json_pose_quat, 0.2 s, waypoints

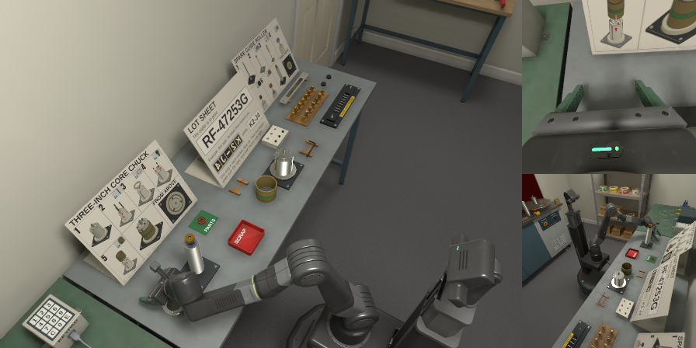R 662 332 37, 71 5 -70, 7 -100 0, 96. Base. Camera 58 638 1293, 34 -55 -76, -85 -53 0
{"arm": {"position": [0.662, 0.332, 0.037], "rotation": [0.013, -0.922, -0.032, -0.385], "gripper": 0.096}, "base": [0.000, 0.000, 0.000]}

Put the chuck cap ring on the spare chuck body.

{"arm": {"position": [0.642, 0.333, 0.037]}}
